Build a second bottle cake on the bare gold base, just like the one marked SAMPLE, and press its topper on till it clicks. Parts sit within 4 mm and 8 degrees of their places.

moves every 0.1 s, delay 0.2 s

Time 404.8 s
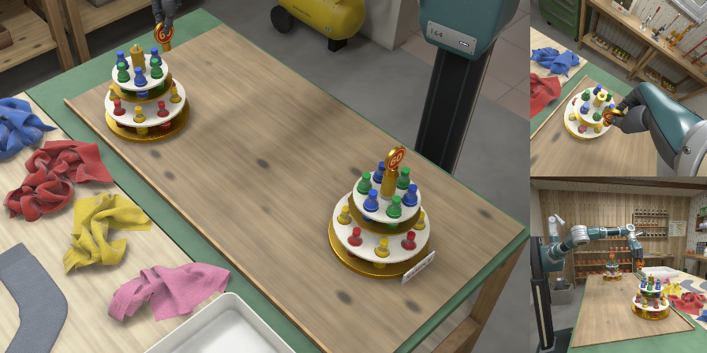C548 R432719572488599488433501574000t516538625i516556627m506545563r490543556l478542550e508682622

R473505510
R485510505
R495509502
R501505501
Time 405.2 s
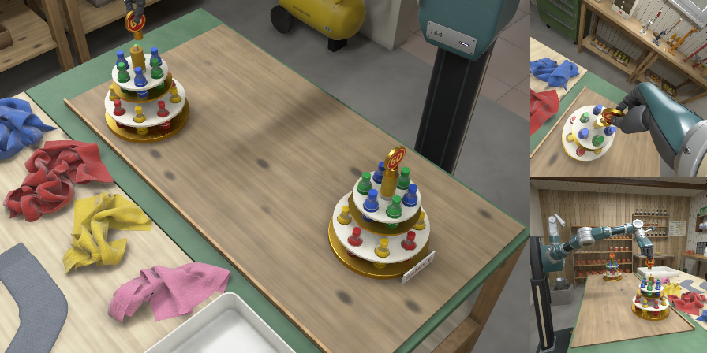C548 R418718577488599488433501574000t516538625i516556627m506545563r490543556l478542550e508684615

R503502501
hold
hold
hold
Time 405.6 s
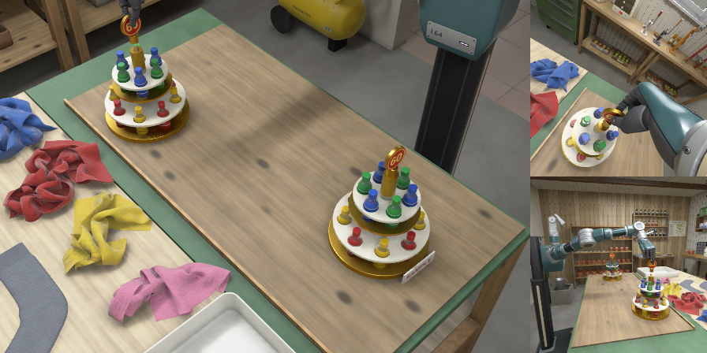C548 R417721577487598488433500574000t516538625i516556627m506545563r490543556l478542550e507685614

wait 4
Rt500510497
hold
hold
R503498501
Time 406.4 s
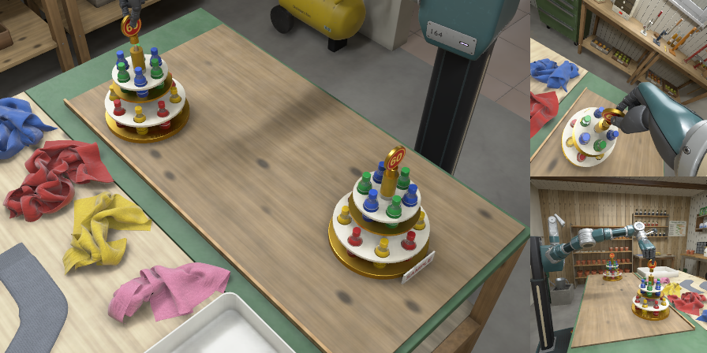C548 R417721577487598488433500574000t515538625i516556626m506545563r490543556l478542550e507685614

hold
R503499501
hold
hold
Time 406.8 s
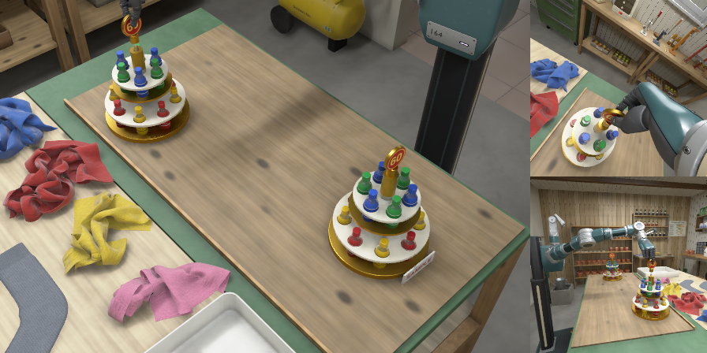C548 R417721577487598488433500574000t515538625i516556626m506545563r490543556l478542550e507685615

R503499500501502501500
R503499499502503501500
R503499498503504501500
R503500499503504502500e498507490
R503502500
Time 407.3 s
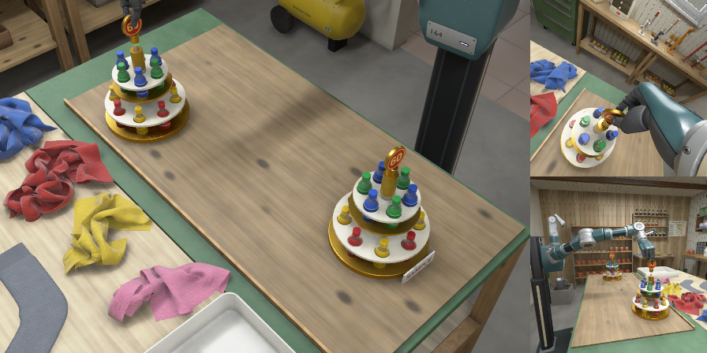C548 R417720577486599491435498576000t515538625i516556626m506545563r490543556l478542550e507685612

R503503501
R502503501
R502503501
R502504500
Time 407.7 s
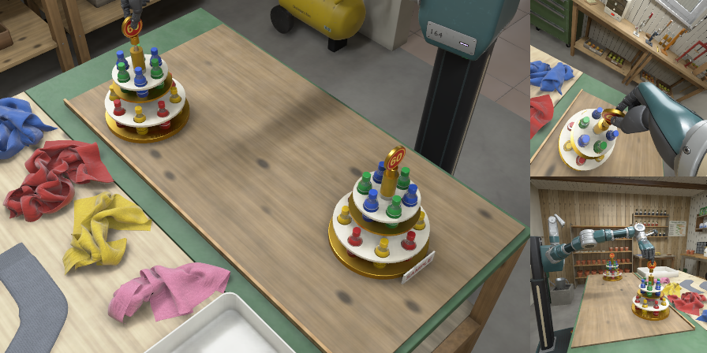C548 R417721577484599493437495578000t515538625i516556626m506545563r490543556l478542550e507687612

R502505500
R502505501
R503504501
R503504501
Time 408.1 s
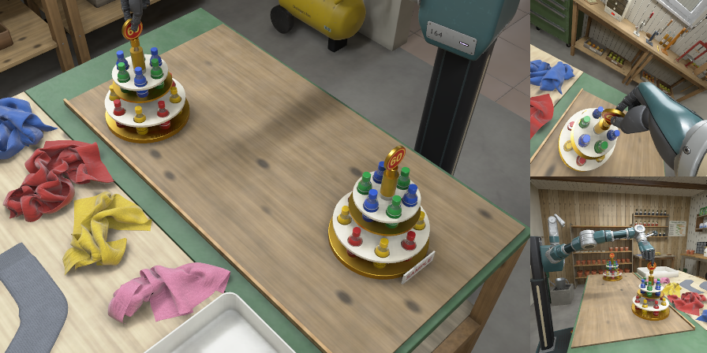C548 R417724577484599493437495578000t515538625i516556626m506545562r490543556l478542550e506688613

R502504500
R502504500
R502504500
hold
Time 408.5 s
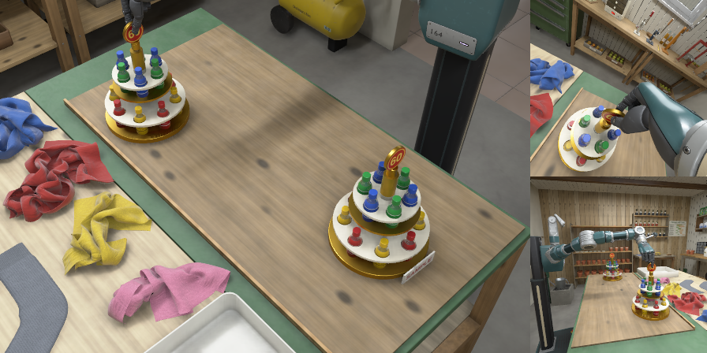C548 R417726577484599493437495578000t515538625i516556626m506545563r490543556l478542550e506688614

hold
R502503500t502517494i503483493m500500501r500500501l500500501
R502505500t503524491i504475489
R502507501t503524490i504475488
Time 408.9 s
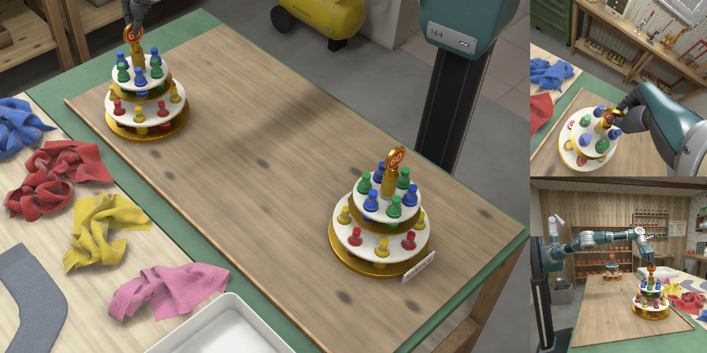C548 R417726577484598493437495578000t515538625i516555626m506545563r490543556l478542551e506688614

R502509501i504475488r500500499
R501511500m500500499
R500513500
R500515501
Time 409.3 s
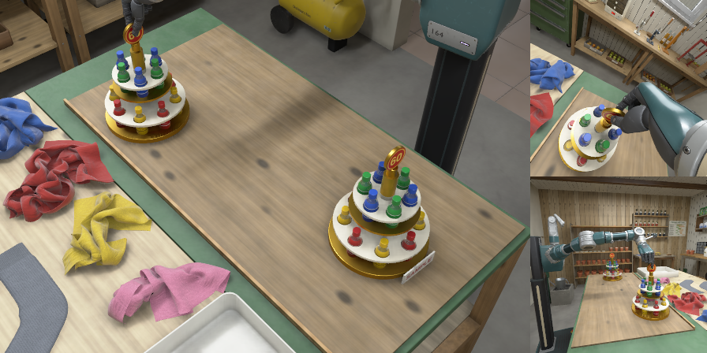C548 R417727577483598493437495578000t516539625i517555626m506545563r490543556l478542551e506689614

R501516501
R501518501
R500520501
R501518501
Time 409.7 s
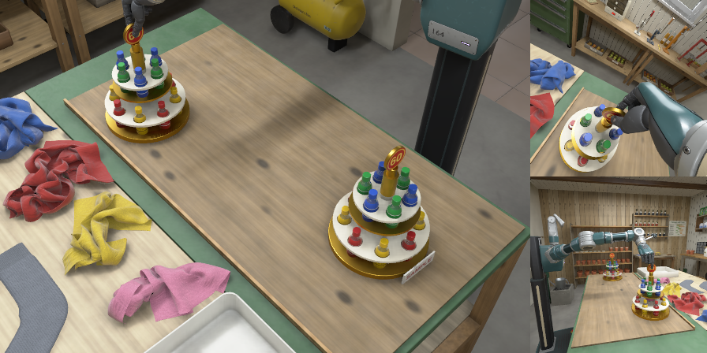C548 R417729577483598493437495578000t516539624i516556626m506545563r490543556l478542551e506690614

R501518501
R500520501
R500517501
R500500500500500499500
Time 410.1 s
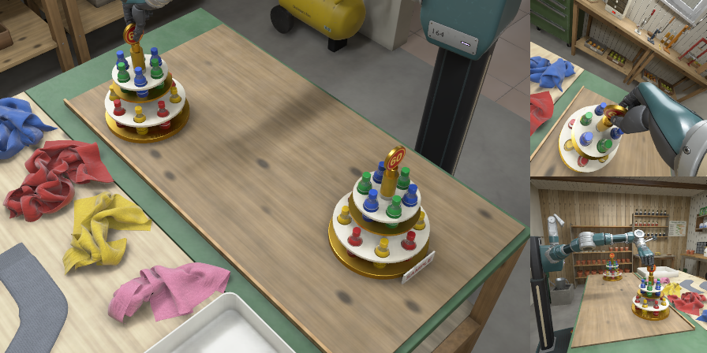C548 R417731577483598493437495578000t516539624i516555626m506545562r490543556l478542551e505691615

hold
hold
hold
hold
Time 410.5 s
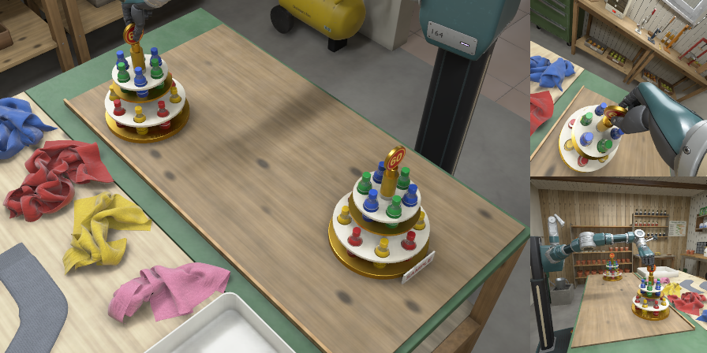C548 R417730577484598493437495578000t515538625i516555626m506545562r490543556l478542551e505690615

hold
R502501501501500499500
R502500501
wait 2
Rt503525490i505476489l501500499
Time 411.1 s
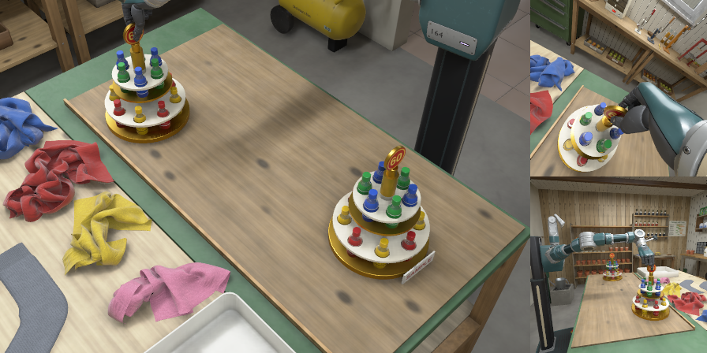C548 R417730577485599493437495578000t516538625i516555626m506545562r490543556l478542551e505690614

R502499500
hold
hold
R502498500
hold
hold
R502497501
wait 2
Rt501513496i502488496
R502498500t500501500i500499500
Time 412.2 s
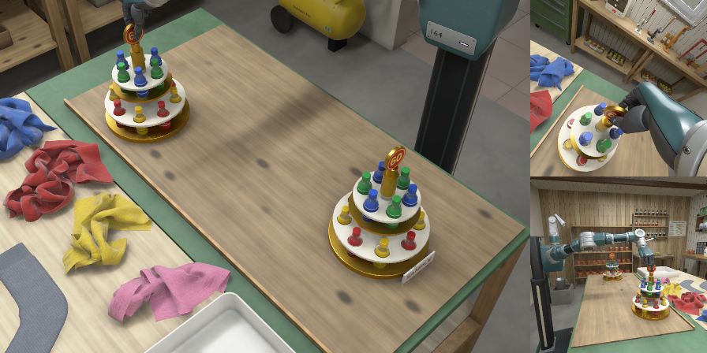C548 R417730577485599493437495577000t515538625i516556626m506545562r490543556l478542551e506690615

Rt500499500i500501500
Rt500499500i500501500
Rt501499499i500502499
R502499501t501498499i500502499
R504495503t500493499i499508499m500499504r500498504l500498503
R507490505499500500500t500488500i499512500r500499504l500499503
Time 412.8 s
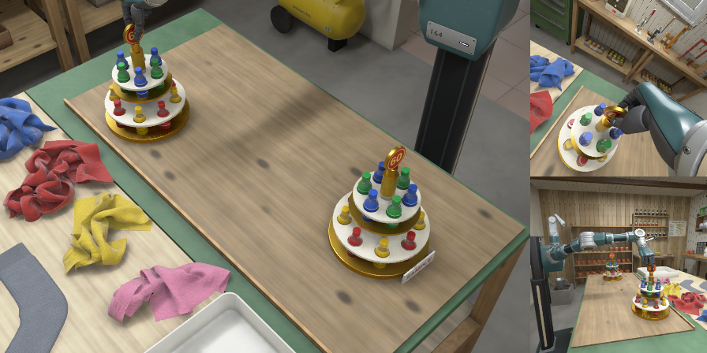C548 R417730577485599493437495577001t516535625i516558626m506545562r490543556l478542551e506690614

R513481508t499485500i499515500m500499508r500498507l501498506
R519473509t500488500i500512500m500500505l500499503
R529468504499500499500i500507500m500501504r500500503
R536466498m500500504r500500502l500500502
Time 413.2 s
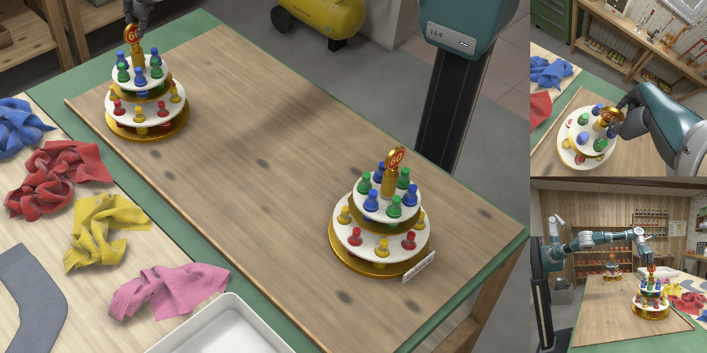C548 R420724579485599493437496577021t515522625i515572625m506544569r490541562l479540556e506686621

R540466499r500500502
R539467502499501499500
R536475505r500500501l500500502
R532485504
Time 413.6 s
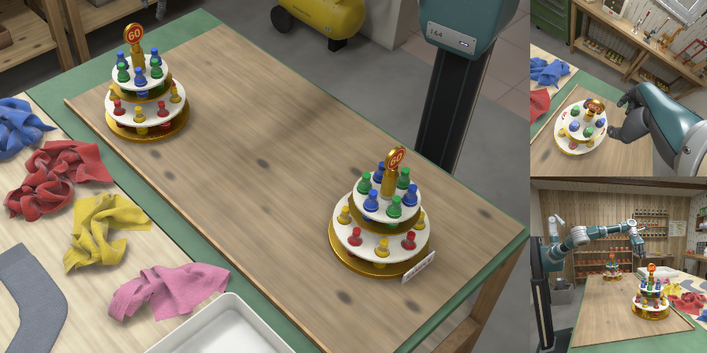C548 R434711580485599492437497577028t515517624i515576625m506544574r490541565l478539558e509681629

R524501503500500499500
R516512502
R509515501499500498500l501500500
R505511500
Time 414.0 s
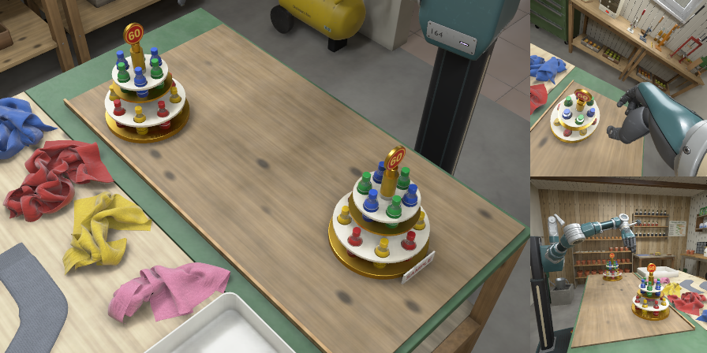C548 R445706581486598491437498578028t515517624i515577625m506544574r490541566l478539559e510680635

R502506500
hold
R502499500
hold
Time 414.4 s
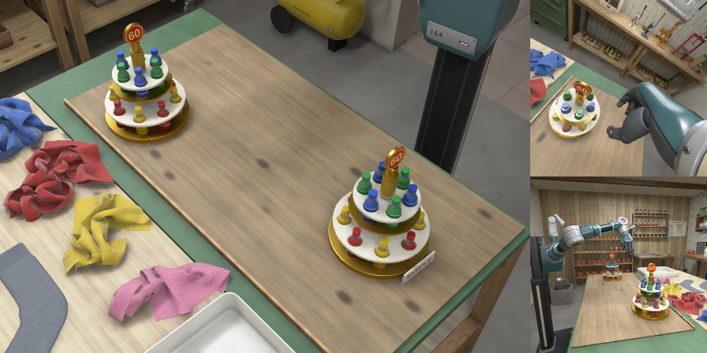C548 R447711581487599490437500578028t515517624i515577625m506544574r490541566l479539559e509683637

hold
hold
hold
hold
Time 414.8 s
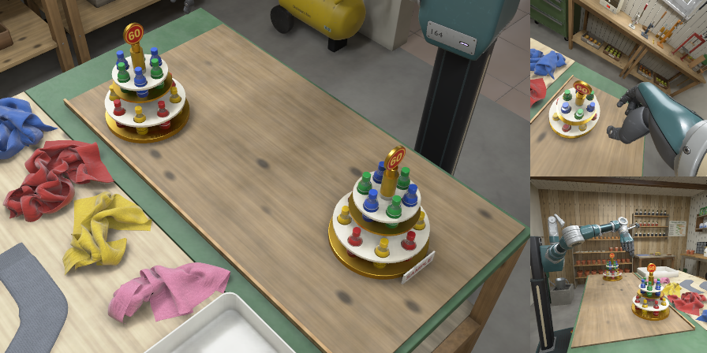C548 R447711581487599490437500578028t515517624i515577625m506544574r490541566l479539559e509683637

hold
hold
hold
hold
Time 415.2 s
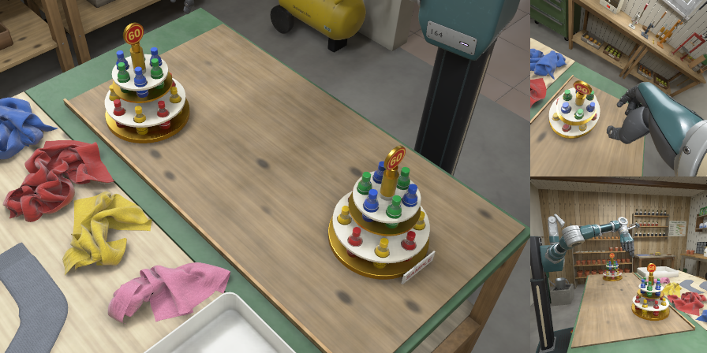C548 R447711581487599490437500578028t515517624i515577625m506544574r490541566l479539559e509683637

done
